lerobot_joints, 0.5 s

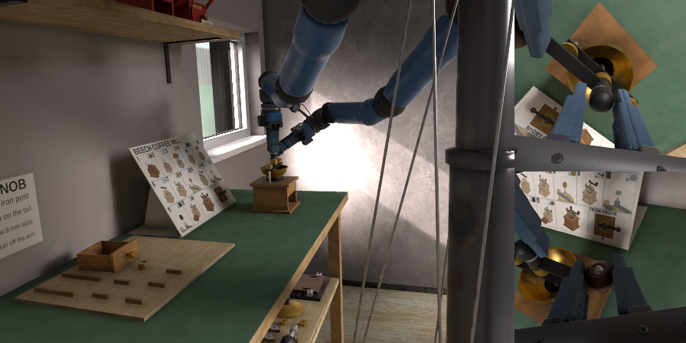R joints 6 44 45 60 -77 96, 740 -93 1001, 30 82 -50, 94 -34 1, 29. L joints -22 56 44 0 -100 94, 676 -19 1012, 0 0 -100, -95 30 0, 31. Torso joints 725. Base. Camera -627 824 1219, 85 -50 -18, -52 -85 -6
{"right_j1.pos": 5.7, "right_j2.pos": 44.4, "right_j3.pos": 44.6, "right_j4.pos": 59.5, "right_j5.pos": -77.2, "right_j6.pos": 95.9, "right_grip.pos": 31, "left_j1.pos": -21.6, "left_j2.pos": 55.9, "left_j3.pos": 44.3, "left_j4.pos": -0.3, "left_j5.pos": -100.1, "left_j6.pos": 94.0, "left_grip.pos": 33, "t1.pos": 724.8, "forward.pos": 0.0, "left.pos": 0.0, "turn_left.pos": 0.0}

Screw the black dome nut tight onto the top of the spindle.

{"right_j1.pos": 5.7, "right_j2.pos": 44.4, "right_j3.pos": 44.5, "right_j4.pos": 59.6, "right_j5.pos": -77.2, "right_j6.pos": 96.0, "right_grip.pos": 25, "left_j1.pos": -21.6, "left_j2.pos": 55.6, "left_j3.pos": 44.6, "left_j4.pos": -0.1, "left_j5.pos": -100.1, "left_j6.pos": 155.4, "left_grip.pos": 33, "t1.pos": 724.8, "forward.pos": 0.0, "left.pos": 0.0, "turn_left.pos": 0.0}
